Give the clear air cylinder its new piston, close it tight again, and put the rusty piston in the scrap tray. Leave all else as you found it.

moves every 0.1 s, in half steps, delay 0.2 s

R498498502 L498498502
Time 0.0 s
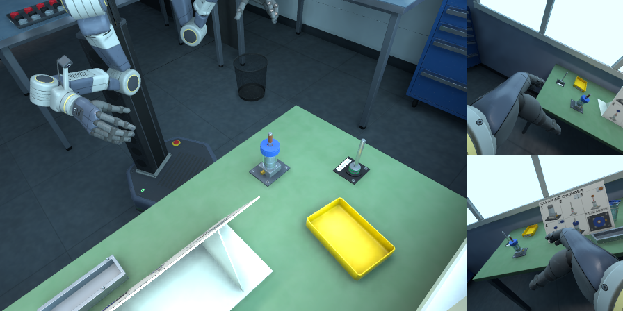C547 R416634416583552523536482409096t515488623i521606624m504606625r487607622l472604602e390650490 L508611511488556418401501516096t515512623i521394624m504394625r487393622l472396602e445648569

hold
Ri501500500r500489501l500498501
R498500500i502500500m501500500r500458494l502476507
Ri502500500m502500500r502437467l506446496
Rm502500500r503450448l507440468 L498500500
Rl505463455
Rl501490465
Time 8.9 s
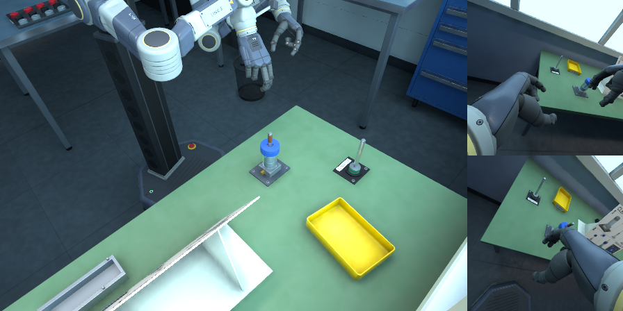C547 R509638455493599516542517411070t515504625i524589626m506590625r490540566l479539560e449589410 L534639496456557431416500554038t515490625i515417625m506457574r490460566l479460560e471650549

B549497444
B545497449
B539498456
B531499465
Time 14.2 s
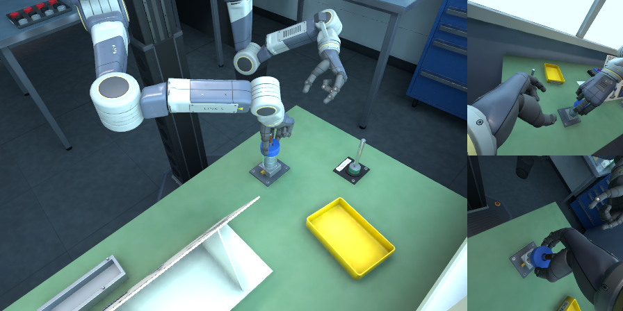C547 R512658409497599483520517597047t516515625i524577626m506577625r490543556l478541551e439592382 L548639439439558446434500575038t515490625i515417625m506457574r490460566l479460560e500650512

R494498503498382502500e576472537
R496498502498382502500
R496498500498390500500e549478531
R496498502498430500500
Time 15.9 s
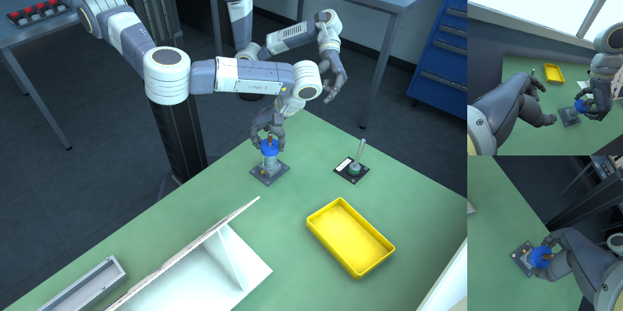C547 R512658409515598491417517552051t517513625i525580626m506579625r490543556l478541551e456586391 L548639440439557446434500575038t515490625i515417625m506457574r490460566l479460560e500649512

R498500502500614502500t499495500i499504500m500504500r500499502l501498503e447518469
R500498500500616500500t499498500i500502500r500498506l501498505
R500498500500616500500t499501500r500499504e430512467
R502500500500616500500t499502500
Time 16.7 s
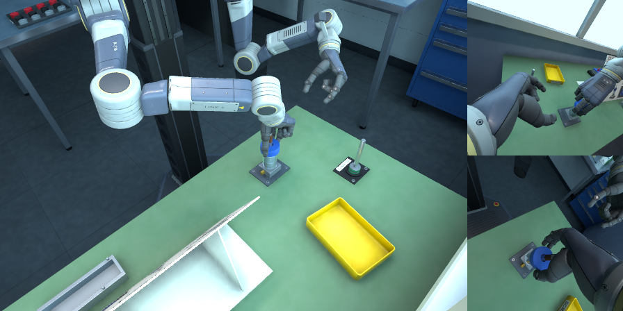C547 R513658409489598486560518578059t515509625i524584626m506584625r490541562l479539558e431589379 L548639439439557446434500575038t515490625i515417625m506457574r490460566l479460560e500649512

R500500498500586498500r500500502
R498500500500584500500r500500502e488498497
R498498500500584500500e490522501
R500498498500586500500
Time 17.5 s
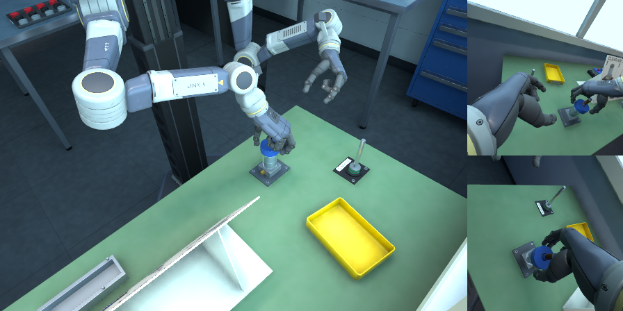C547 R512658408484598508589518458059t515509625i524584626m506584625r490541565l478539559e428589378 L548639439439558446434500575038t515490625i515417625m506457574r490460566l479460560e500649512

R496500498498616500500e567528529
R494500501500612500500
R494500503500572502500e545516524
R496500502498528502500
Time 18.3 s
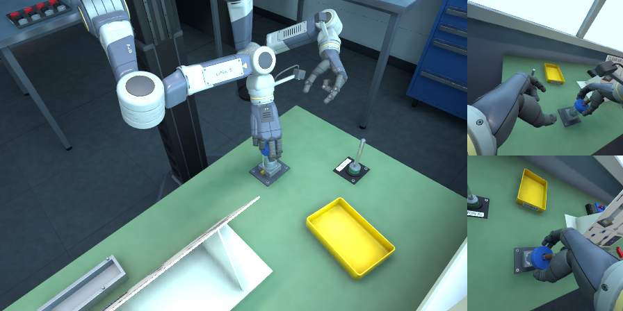C547 R512658408497599517516517403059t515509625i524584626m506584625r490541565l479539559e443595385 L548639439439557446434500575038t515490625i515417625m506457574r490460566l479460560e500649512

R498500502500498500500t500510500i500489500m500488500
R498500502500496500500t500511500i500488500m500488500
R498498500500490500500t500510500i500495500m501500500
R498498502500480500500t501510498i499496499m500496498
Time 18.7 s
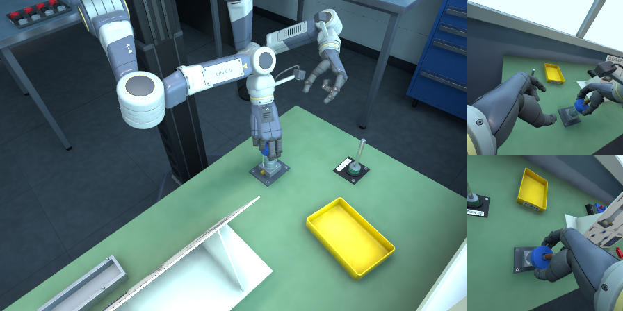C547 R512658408497599517517517403049t515514625i524578626m506578626r490541565l479539559e443595385 L548639439439557446434500575038t515490625i515417625m506457574r490460566l479460560e500649512

R500500504502444500500t501522495i498490497m500489496r500500497l501500498e470486483
R502498502502406500500t502532491i498483496m499483495
R502498504500390500500r500500497l501500497e437472470
R500498504500388500500t502533491i498482497m500482495r500500497
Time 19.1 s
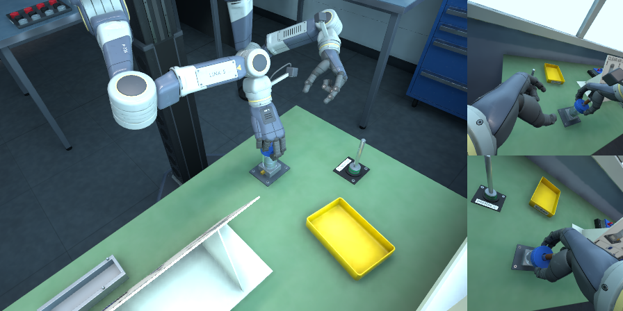C547 R512658408490598515555518419047t515515624i524578625m506577625r490541563l479539558e436593381 L548639440439557446434500575038t515490625i515417625m506457574r490460566l479460560e500650512

R500498504500396500500l501500498e458464482
R500498504502408500500r500500497l500500498e473460487
R500498504502414500500
R499498506502416500500m501483496r500500497l500500498
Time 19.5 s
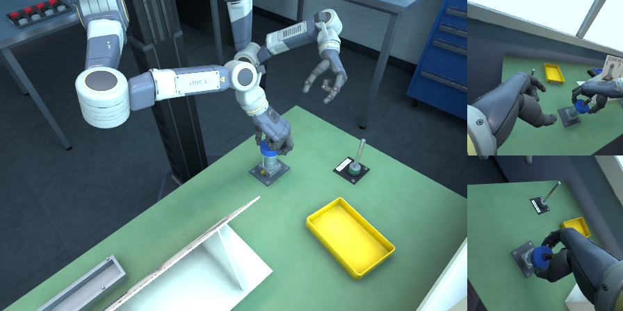C547 R512658408483598503597518481047t516515624i524577625m505577625r491541560l479539555e427585377 L548639439439557446434500575038t515490625i515417625m506457574r490460566l479460560e500649512

R498498504500416500500
R498498504500416500500t501534491r499501498l500501498
R497498506500412502500e521522508
R497498506500410502500
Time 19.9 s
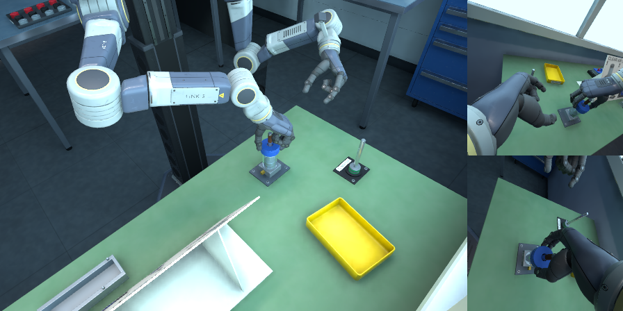C547 R512658409485599492589517542047t516515625i524577625m506576625r490541558l479539553e425587377 L548639439439558446434500575038t515490625i515417625m506457574r490460566l479460560e500650512

R496498504500402500500r500501499l500501499
R494498505500390500500e560510520
R494498505498384500500
R494498503498382500500e581490530
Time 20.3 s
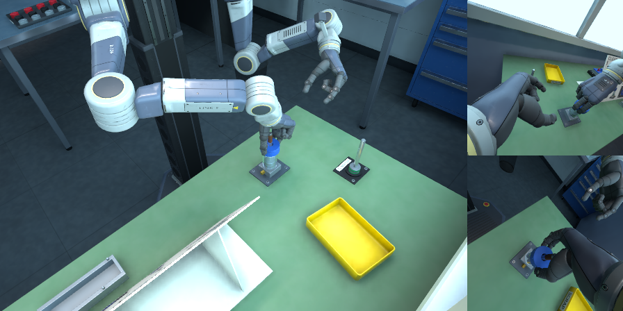C547 R512658409494599484536517592047t515515625i524577625m506577625r490542556l478541551e434591380 L548639439439558446434500575038t515490625i515417625m506457574r490460566l479460560e500649512

R494498503498382502500
R494498503498382502500e574474537
R496496500498384500500
R496496500498384500500e556474535
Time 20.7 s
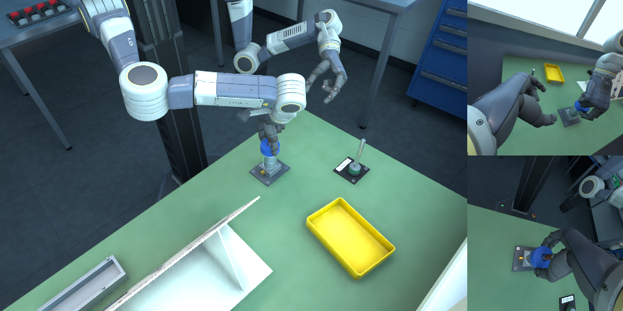C547 R512658409509599486451517586047t515515625i524577625m506576625r490542556l478541551e450588387 L548639439439558446434500575038t515490625i515417625m506457574r490460566l479460560e500650512

R496496500498418500500
R498498502498466500500
hold
hold
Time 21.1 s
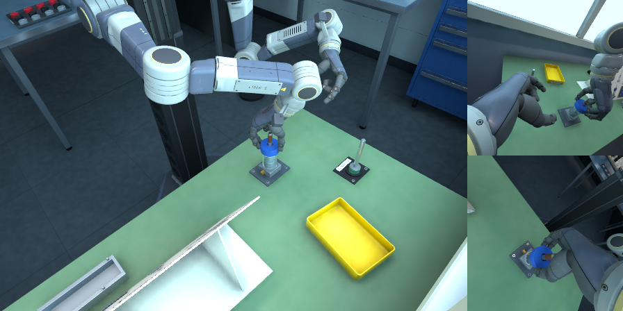C547 R512658409515599493412516545047t516515625i524577625m506576625r490542556l478541551e457585391 L548639439439557446434500575038t515490625i515417625m506457574r490460566l479460560e500649512

R498498502500500500500
hold
hold
Rt499534491r500501499l500501499
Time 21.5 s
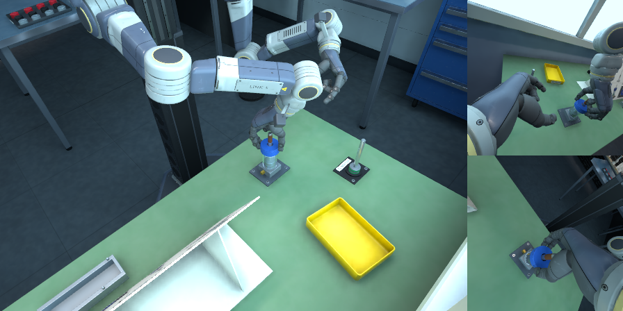C547 R512658409515599494412516545047t516515625i524577625m506576625r490542556l478541551e458585392 L548639439439557446434500575038t515490625i515417625m506457574r490460566l479460560e500649512

hold
Rt499518497i499492499m500492498
R498498502496502498500t501500500i500500501m500499500r500499501l500499501
R498498504496508498500t500499500i500501500m500501500
R498498502498514498500t500498500i500502500m500503500
R500498502498540498500t499497500i500503500m500504500
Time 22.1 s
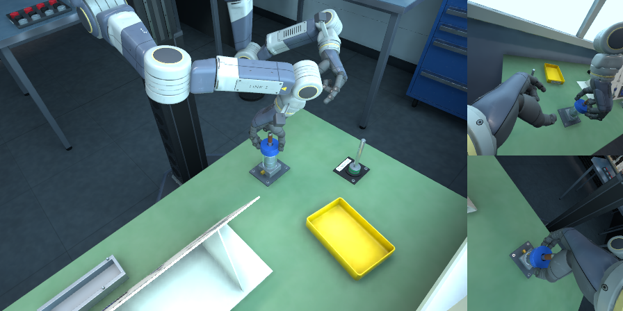C547 R512658409515599492413517547051t517512625i525578626m506577626r490542556l478541551e457585392 L548639439439557446434500575038t515490625i515417625m506457574r490460566l479460560e500649512

R500498502498580500500t499495500i499507500m500506500r500499502l501500501e470512481
R500500502500606500500t499497500i499504500r500498503l501498503
R500500500500616498500t499500500m500502500r500499506l501499505e436516464
R500500500500616498500r500500504
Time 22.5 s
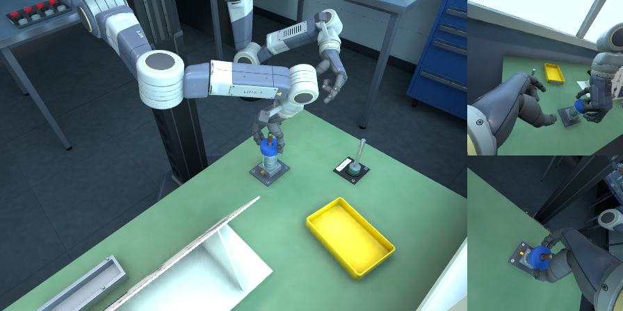C547 R512658409509599485449517584061t516508625i524584626m506583626r490540558l478540553e451588388 L548639440439557446434500575038t515490625i515417625m506457574r490460566l479460560e500649512

R500500500500616500500r500500503l500500502e426506467
R502498500500614500500r500500502l500500502
R502498498500612498500t500501500r500500502e437492476
R502500500500606498500r500500502l500500502
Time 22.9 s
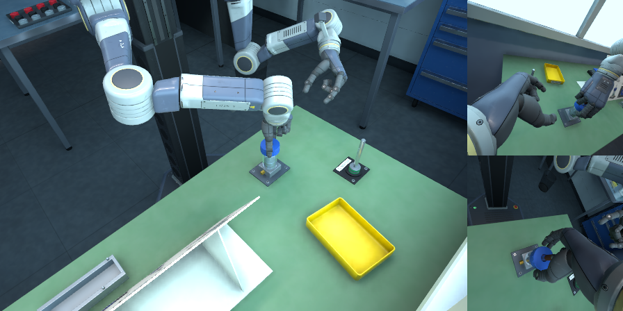C547 R512658409494598483533518593059t515509625i524584626m506583626r490540563l478539557e436589380 L548639439439557446434500575038t515490625i515417625m506457574r490460566l479460560e500649512

R500498498500594498500r500500502e462472486
R500498498500586500500
R500498498500584500500l501500501
R500500500500582500500e494498499
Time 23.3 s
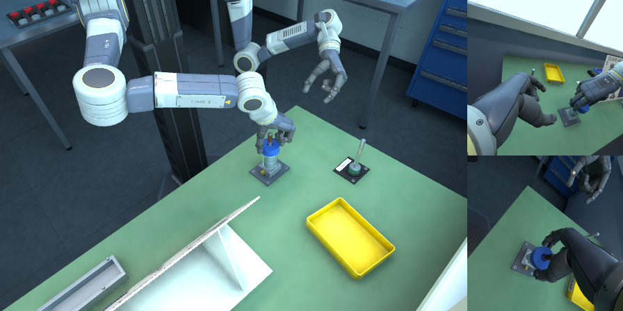C547 R512658408484598492587518546059t515510625i524584626m506583626r490540565l478539559e427584377 L548639439439557446434500575038t515490625i515417625m506457574r490460566l479460560e500649512

R498500500500580500500e488544503
R498500498500584500500e499554508
R498498496498590500500
R498498498498596500500
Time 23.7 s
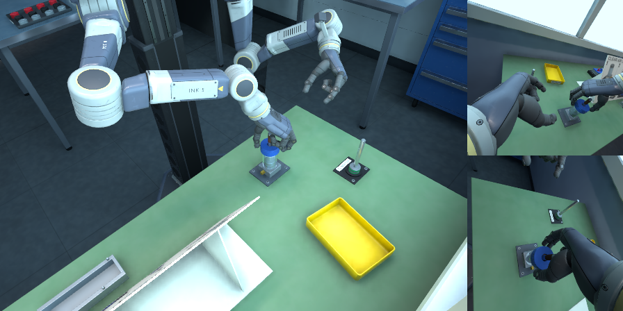C547 R512658408482598503597518487059t515510625i524584626m506583626r490540566l479539560e425589377 L548639439439558446434500575038t515490625i515417625m506457574r490460566l479460560e500649512

R498500498500606500500e548524517
R498500500500614500500
R496500498498616500500e567528531
R494500501498602502500
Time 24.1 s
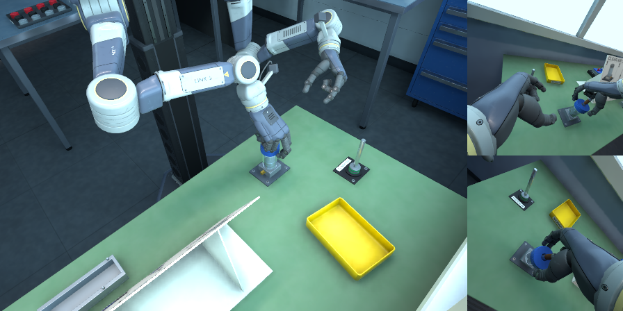C547 R513658408490598515559518421059t515510625i524584626m506583626r490540566l479539560e434595381 L548639439439557446434500575038t515490625i515417625m506457574r490460566l479460560e500650512

R494500503498558502500
hold
hold
R498498500500500500500
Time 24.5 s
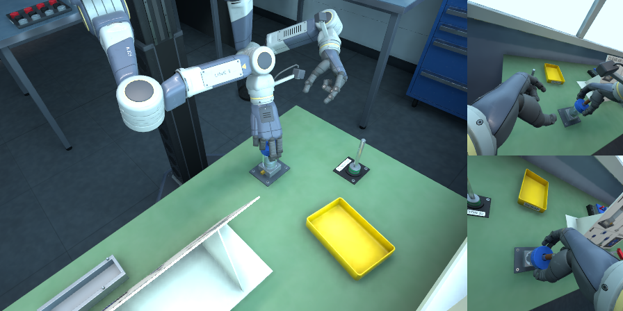C547 R512658408498599517517517403059t515510625i524584626m506583626r490540566l479539560e442598385 L548639440439557446434500575038t515490625i515417625m506457574r490460566l479460560e500649512

R498498500
Rt500505500i500496500m500494500
R498500500500498502500t500511500i500490500m500488500
R498500502500494500500t499511500i500490500
R498500502500488500500t499501499i500500499m500499499
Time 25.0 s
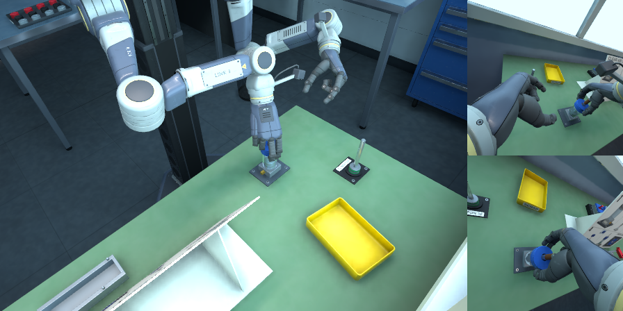C547 R512658408497599517517517403053t516512625i524582626m506580626r490540566l479539560e442598385 L548639440439557446434500575038t515490625i515417625m506457574r490460566l479460560e500649512

R498500502500472500500t500515497i499496498m500494497r500500499l500500498e487488489
R500500504500432500500t502528494i499490498m500488496r500500497
R502498504502398500500t502533492i499485498m499484495l500500497e445472471
R502498502502386500500r500500497
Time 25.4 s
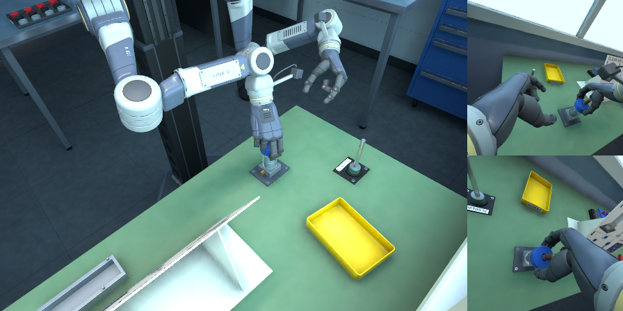C547 R512658408494599516534517408049t516515624i523579625m506578625r490540565l479539559e438596383 L548639439439557446434500575038t515490625i515417625m506457574r490460566l479460560e500650512

R500498504500388500500t502533491i499484497m500481495r500500497l501501498e445470477
R500498504500398500500t502534491r500500497l501501498e462460482
R500498504502406500500r500500497l500501498
R498498504502412500500
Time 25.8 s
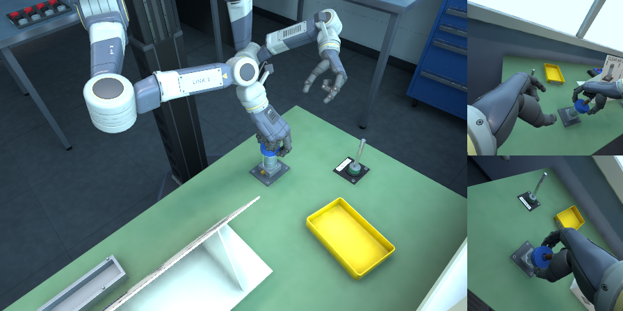C547 R512658409483598506591517464047t516516624i524577625m506578625r490540561l479540556e427588378 L548639439439558446434500575038t515490625i515417625m506457574r490460566l479460560e500649512

R498498504502416500500m499483495r500501497l500500498e494498499
R498498504500416500500
R498498504500414500500l500501498
R498498504500410500500
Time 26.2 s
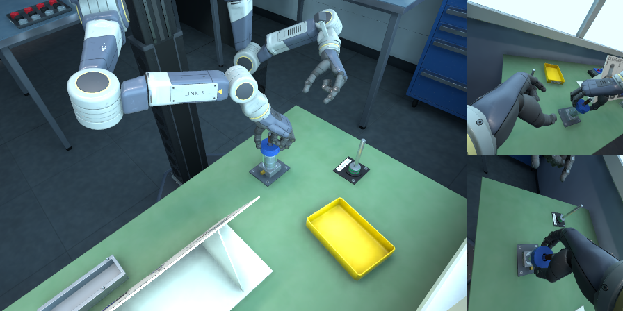C547 R512658409483598495595517528047t516515625i524577625m506577625r491541558l479541553e425588377 L548639439439558446434500575038t515490625i515417625m506457574r490460566l479460560e500649512

R498498504500406500500t501534490r499501499l500501499e537516512
R496498504498396502500
R496496504498386502500
R496496504500382502500t500534491r500502499l500500499e577496529
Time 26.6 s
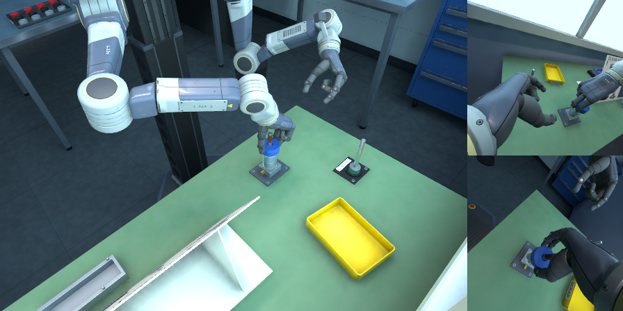C547 R512658409491599486555517582047t517515624i524577625m506577625r490541557l478542552e432592380 L548639439439558446434500575038t515490625i515417625m506457574r490460566l479460560e500649512

R496498504500382500500
R494496503498382500500e578476534
R494496503498382502500e574466537
R496496502498382502500
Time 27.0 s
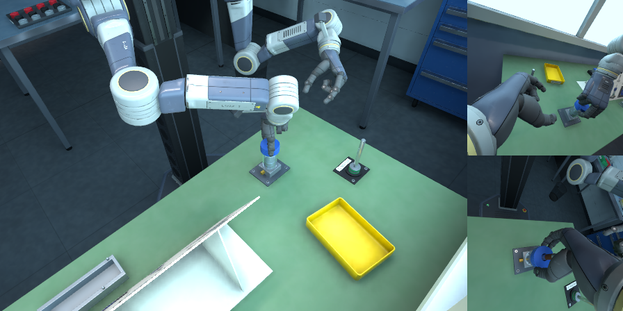C547 R512658409506599484472517595047t517515624i524577625m506577625r490543556l478542551e448590386 L548639439439558446434500575038t515490625i515417625m506457574r490460566l479460560e500649512

R496496502498398500500t499534490m500483495e549480529
R498496502498442500500
R498496504498480500500
hold
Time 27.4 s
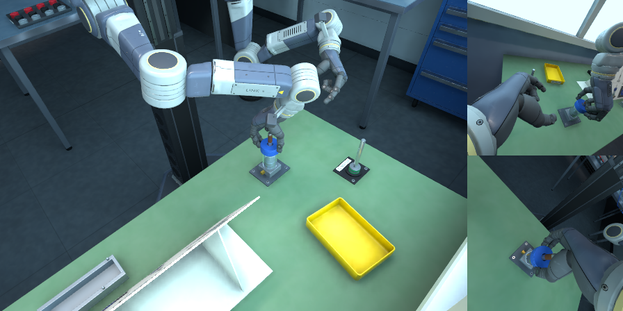C547 R512658408516598493414517548047t517515624i524577625m506577625r490543556l478542551e457585391 L548639439439557446434500575038t515490625i515417625m506457574r490460566l479460560e500649512

Rt498534491
R498498502500500500500
hold
hold
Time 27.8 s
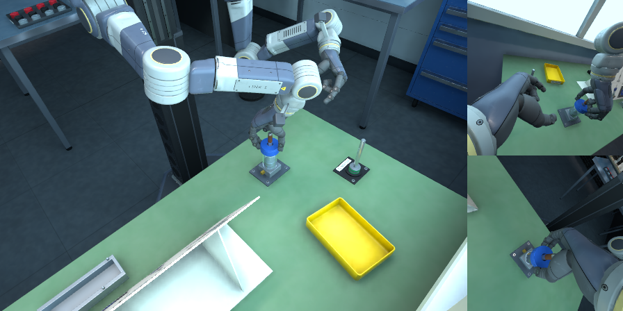C547 R512658408516599494412517544047t517515624i524577625m506577625r490543556l478542551e457585391 L548639439439558446434500575038t515490625i515417625m506457574r490460566l479460560e500649512

hold
R498498504496502500500t498526494i498489498m500487496
R499496506496504500500t499509499i499496500m500495499
R499496506496510500500t500499500i500501500m500501500
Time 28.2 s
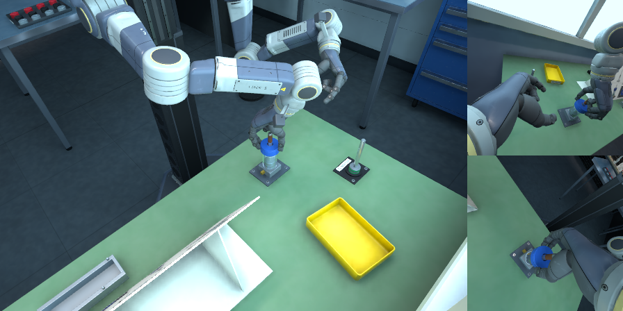C547 R512658408515599493412517545047t516515624i524577625m506577625r490543556l478542551e457585391 L548639439439558446434500575038t515490625i515417625m506457574r490460566l479460560e500649512

R499496506498522500500t500498500i500502500m500502500
R501498506498558500500t500497500i500503500m500503500e479510488
R500498504498596500500t500497500i500504500m500504500
R498500502498614500500t500495500i500506500r500498504l501498504e444516467
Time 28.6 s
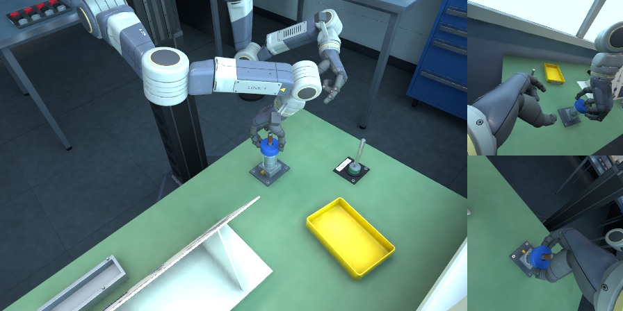C547 R512657409513599489425517564053t516512625i524580625m506580625r490543556l478542551e455586390 L548639440439557446434500575038t515490625i515417625m506457574r490460566l479460560e500649512

R500500500500616498500t499498500i500503500l500499503
R500500500500616498500t499500500i499500500r500498507l501498506e428510465
R500498500500616500500r500500504l500499503
R502498500500614500500r500500504l500500503e433498474
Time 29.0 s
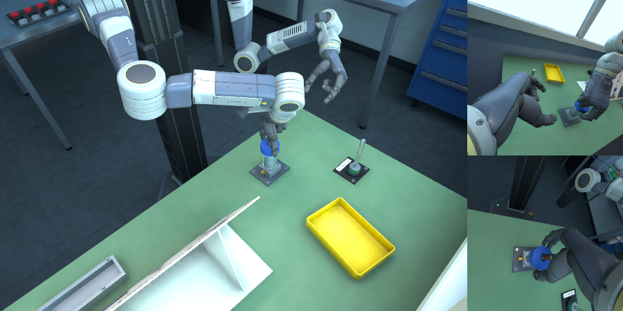C547 R512658409500598482501518598060t516509625i524584625m506583625r490541560l478540555e441589383 L548639439439557446434500575038t515490625i515417625m506457574r490460566l479460560e500649512

R502500500500610498500t500501500l500500502
R500500498500600498500r500500502e452476483
R500500498500588498500r500500502
R500498498500584500500l501500501
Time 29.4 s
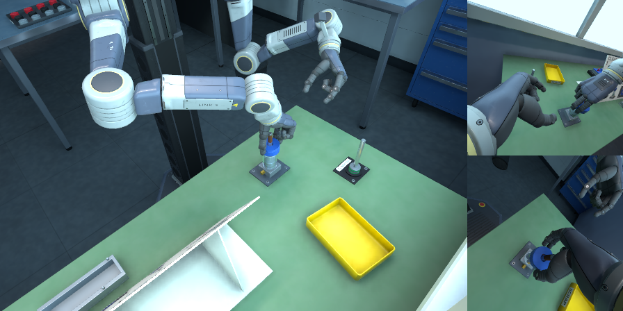C547 R513657409487598488573518566058t515510625i523583625m506583625r490541564l478539558e429587378 L548639439439557446434500575038t515490625i515417625m506457574r490460566l479460560e500649512

R498498500500582500500r500499501
R498500500500580500500e490512499
R498500498500582500500
R498498498500586500500
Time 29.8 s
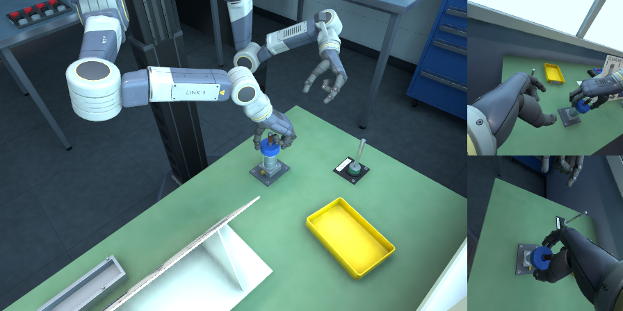C547 R512657409482598498598518511058t515510625i523583625m506583625r490540566l479539559e426584377 L548639440439557446434500575038t515490625i515417625m506457574r490460566l479460560e500649512

R500498498500588500500
R498500498500598500500
R496500498498608500500e552526519
R496498500498614500500e565524526
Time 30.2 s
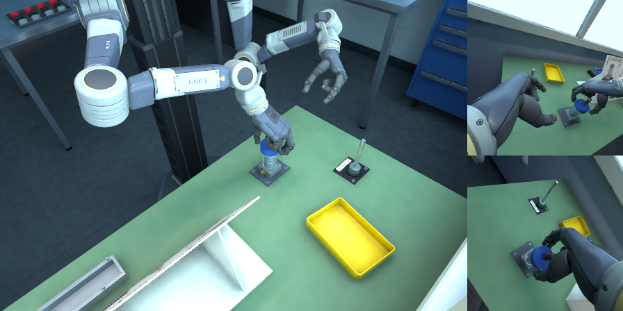C547 R512657408485598510582518446058t515510625i523583625m506583625r490540566l479539559e430588378 L548639439439558446434500575038t515490625i515417625m506457574r490460566l479460560e500649512

R496500500500616500500e570526533
R496500500500588500500
R496500502498540502500
hold
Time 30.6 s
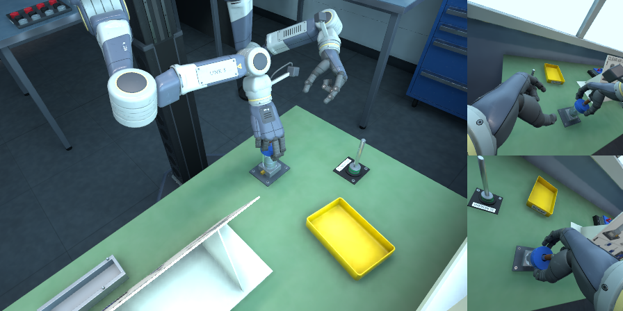C547 R513657408498598517520517404058t515510625i523583625m506583625r490540566l479539559e442593384 L548639440439557446434500575038t515490625i515417625m506457574r490460566l479460560e500649512

R496500500
hold
hold
R498498500500498500500t500505500i500495500m500495500
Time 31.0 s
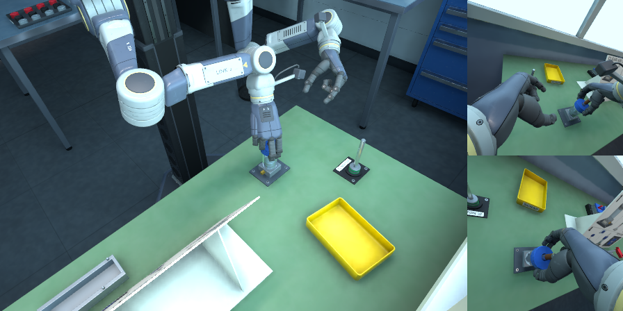C547 R512657408497599517516517403058t515510625i523583625m506583625r490540566l479539559e443594385 L548639439439557446434500575038t515490625i515417625m506457574r490460566l479460560e500649512

R498498500500496500500t500512500i500488500m500488500
R498500502500490500500i500489500
R498500502500476500500t500505499i500499500m500498499
R500500504502440500500t501519497i499495499m500494498r500500497l500500498e468482481
R502500504502404500500t501531493i499489498m499488496
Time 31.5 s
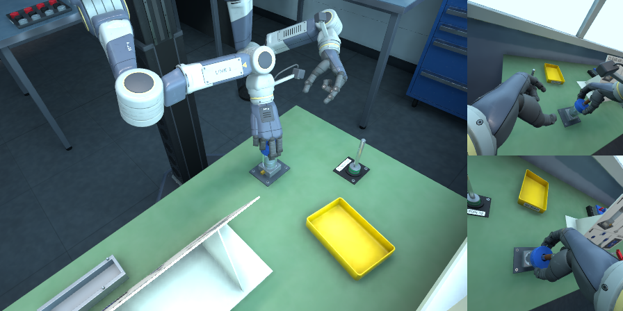C547 R512657408496599516522517404049t516513625i524577626m506578626r490540566l479539559e442593384 L548639439439557446434500575038t515490625i515417625m506457574r490460566l479460560e500649512

R500498504500390500500t502532492i499486497m500485496r500500497l500500497e441474474
R500498504500390500500t502534491i499483497m500482495r500500497
R500500504500398500500r500500497l501501498e460464484
R500498504502408500500r500500497l501501498
